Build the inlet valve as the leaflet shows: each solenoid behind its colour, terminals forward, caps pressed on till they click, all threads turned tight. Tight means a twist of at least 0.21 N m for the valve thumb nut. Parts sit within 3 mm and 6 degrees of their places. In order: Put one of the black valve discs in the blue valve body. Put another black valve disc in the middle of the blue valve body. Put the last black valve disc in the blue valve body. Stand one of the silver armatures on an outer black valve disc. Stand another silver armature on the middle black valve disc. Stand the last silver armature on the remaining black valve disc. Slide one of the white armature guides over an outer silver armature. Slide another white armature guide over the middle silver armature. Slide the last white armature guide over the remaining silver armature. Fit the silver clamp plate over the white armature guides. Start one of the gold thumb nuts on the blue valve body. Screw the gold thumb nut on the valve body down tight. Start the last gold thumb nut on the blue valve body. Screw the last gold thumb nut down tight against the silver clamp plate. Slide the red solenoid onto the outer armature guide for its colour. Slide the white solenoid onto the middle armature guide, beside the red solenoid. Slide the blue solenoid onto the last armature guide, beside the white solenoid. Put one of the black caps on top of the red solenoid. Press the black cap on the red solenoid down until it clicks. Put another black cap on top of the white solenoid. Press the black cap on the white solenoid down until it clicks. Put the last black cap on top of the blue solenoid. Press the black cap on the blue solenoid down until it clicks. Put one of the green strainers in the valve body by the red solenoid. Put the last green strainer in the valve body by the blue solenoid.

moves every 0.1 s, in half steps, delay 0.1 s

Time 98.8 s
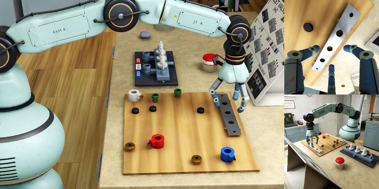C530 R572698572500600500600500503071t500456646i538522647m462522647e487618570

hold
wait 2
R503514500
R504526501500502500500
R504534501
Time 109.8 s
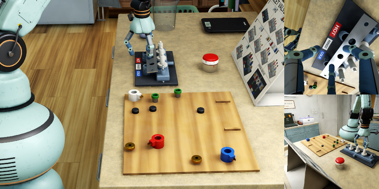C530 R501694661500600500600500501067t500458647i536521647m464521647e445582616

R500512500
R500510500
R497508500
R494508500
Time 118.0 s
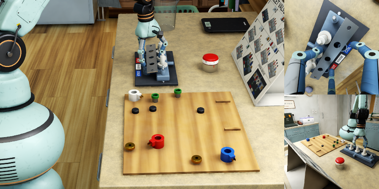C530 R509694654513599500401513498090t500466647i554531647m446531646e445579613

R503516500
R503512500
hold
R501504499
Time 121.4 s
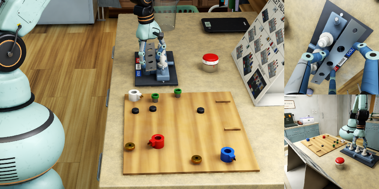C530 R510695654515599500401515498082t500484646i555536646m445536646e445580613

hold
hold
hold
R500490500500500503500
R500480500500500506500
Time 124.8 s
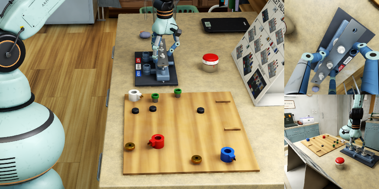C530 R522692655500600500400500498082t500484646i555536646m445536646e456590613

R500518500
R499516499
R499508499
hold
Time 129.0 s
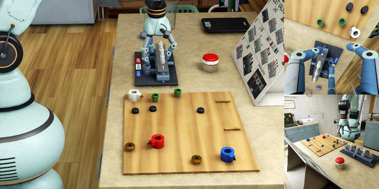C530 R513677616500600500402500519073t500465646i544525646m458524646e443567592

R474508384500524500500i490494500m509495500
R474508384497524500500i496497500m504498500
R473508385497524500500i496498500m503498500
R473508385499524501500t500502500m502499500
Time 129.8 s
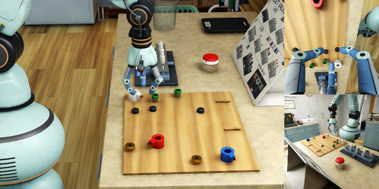C530 R501681565500600501416500554047t500470645i528516646m473516645e437559573

R476510385497520500500
R476516388497516500500
R476526397499510501500
R483544424
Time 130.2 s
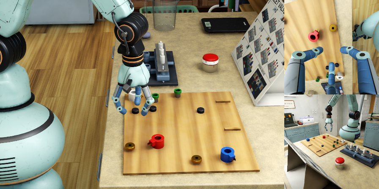C530 R495684540500600501425500566052t500466646i530517646m470517646e438559563

R491556449496502501500
R497552475
R499540493
R500522500
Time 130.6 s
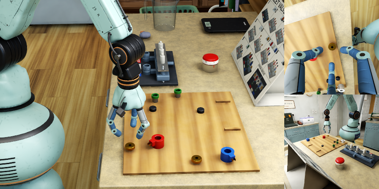C530 R492694528499600500426499568052t500466646i530517647m470517646e445563555

hold
hold
R500500500
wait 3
R500482500
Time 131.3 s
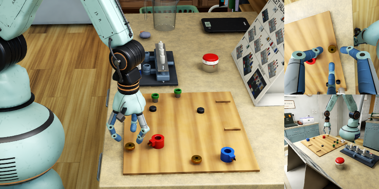C530 R492697528500600500426500568052t500466646i530517647m470517646e447564554

R500468500
R497478500
R496500499
R499518499
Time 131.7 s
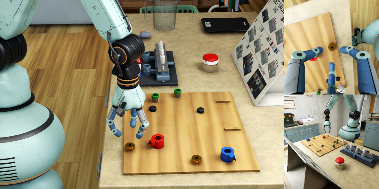C530 R492693528500600499426500568053t500466646i530517647m470517646e444562555

R500526500501500499500
R500520500
hold
R500500500
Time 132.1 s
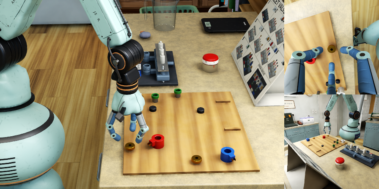C530 R492697528500600500426500568053t500466646i530517647m470517646e446564554

hold
hold
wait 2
R500482500
R500468500
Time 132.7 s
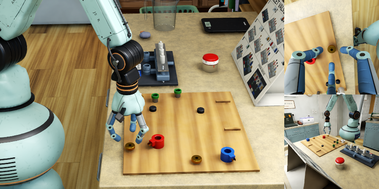C530 R491696528500600500426500568053t500466646i530517647m470517646e446564554

hold
R500500500
R501518501
R501526501
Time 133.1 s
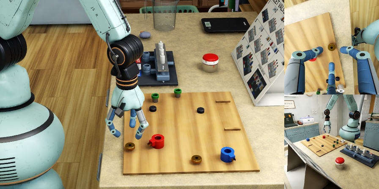C530 R492694528500600500426500568053t500466646i530517647m470517646e444562555

R500520500
hold
hold
hold
hold
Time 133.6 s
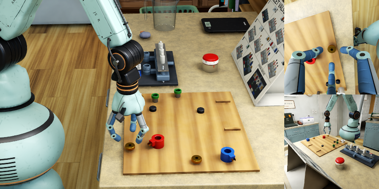C530 R492697528500600500426500568053t500466646i530517647m470517646e446564554

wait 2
R500482500
R500468500499502501500
R499478501
R500498500
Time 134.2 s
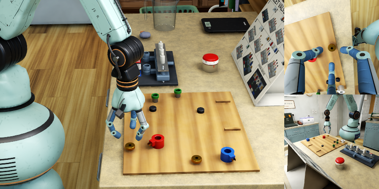C530 R492693528500600500427500568053t500466646i530517647m470517646e444562555

R501518499
R501528499
R499520501
hold
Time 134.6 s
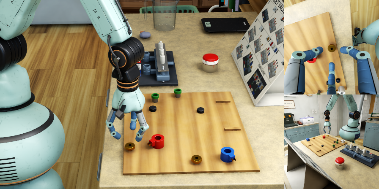C530 R492696528500600500427500568053t500466646i530517647m470517646e446564554

hold
hold
hold
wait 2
R500482500
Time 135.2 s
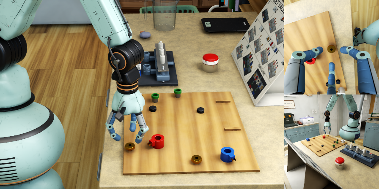C530 R491697528500600499427500568053t500466646i530517647m470517646e446564554

R501470499
hold
R500502500501498501500
R501518499
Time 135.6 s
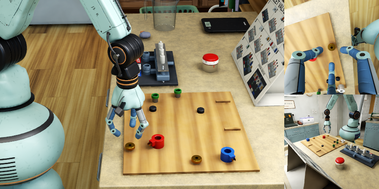C530 R491693528500600500427500568053t500466646i530517647m470517646e444562555

R501526499
R500520500
hold
hold
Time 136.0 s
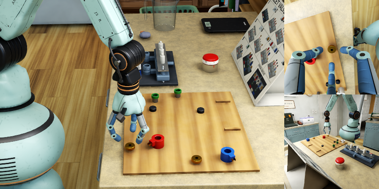C530 R492697527499600500426499568053t500466646i530517647m470517646e447564554

hold
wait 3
R499510501501514499500t500505500i496498500m504498500
R499520501501526499500
R499528499500522500500i496498500m504498500
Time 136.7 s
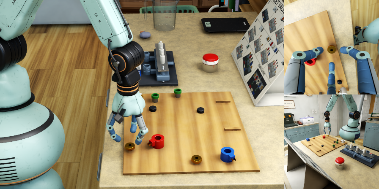C530 R491698528500600501431499573049t500468646i529517647m472517646e447565553

R501532499500514500500t500501500i499499500m501499500
R500530500t500504499i495497499m504497499
R500524500499502499500t500502500i498499500m502498500
R500514500t500504499i494497498m506497498
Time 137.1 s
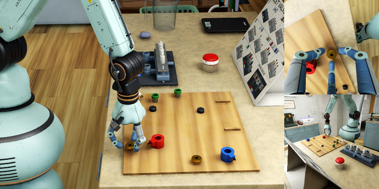C530 R491705527500600501438499579041t500472646i525514646m475514646e451568552

Rt500499500i501500500m499500500
Rt500499501i501500501m499500501
Ri502501501
Rt500503501i497498501m503499501
Rt500505500i496498500m504498500
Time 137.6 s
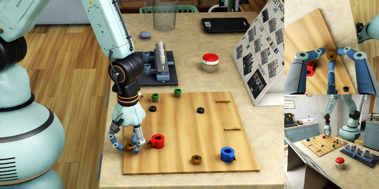C530 R492706527500600500438500579040t500472647i524514647m476514647e453569551

Rt500506500i496498500m505498500
Rt500506500i495497500m505497500
Rt500505500
Rt500506500i496498500m505497500
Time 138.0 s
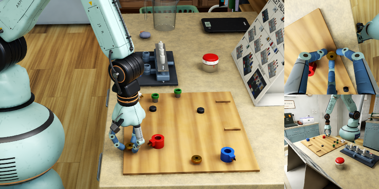C530 R492706527500600500438500579028t500479647i519511647m481511647e453569551

Rt500502499i498499499m502499499
Rt500507497i492495496m508495496
Rt500511494i486491492m514492492
Ri487492494m512493494
Rt500509496
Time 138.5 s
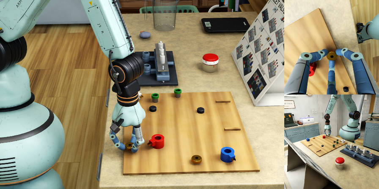C530 R492706528500600500438500579024t500481647i518510646m483510646e453569551

hold
Ri487493494
hold
hold
R500482500
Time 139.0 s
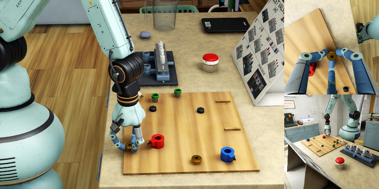C530 R492706528500600500438500579024t500481646i518510647m483510646e453569551

R500462506
R503446523500498500500
R506438545500496500500
R513446578500492500500
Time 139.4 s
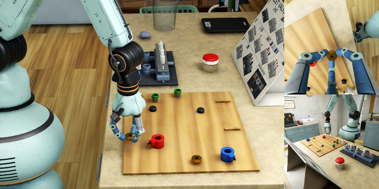C530 R492695532501600500437501578024t500481646i518510647m483510646e445563557

R519460606501486501500t500510496i486492493m512492494
R521474623501480501500t500511495i484491492m514491493
R523482624501476501500t500513494i482491490m516491491
R521486626501474501500m516491492
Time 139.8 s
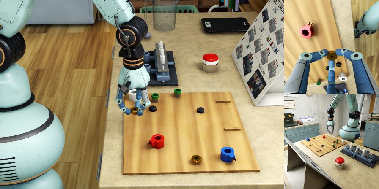C530 R496689554500600499429501570024t500481646i518510647m483510646e441560567

R523486627503472500500i483491491
R521486626503470500500
R523486627501470499500
R521486626503472500500
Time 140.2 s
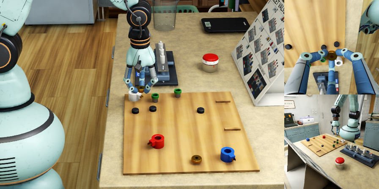C530 R500686581500600499415500553023t500481646i517510646m483510646e439561579

R523486627503472500500
R523486624503472500500
R523486627503470500500
R523486624503470500500
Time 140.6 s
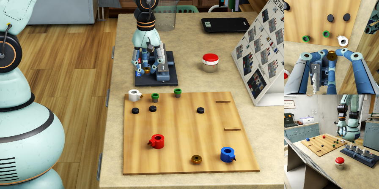C530 R505683609500600499406500534023t500481646i517510646m483510646e440564589

R521486626503470500500
R523486627501470499500
R523486624500472500500
R521486626501472501500
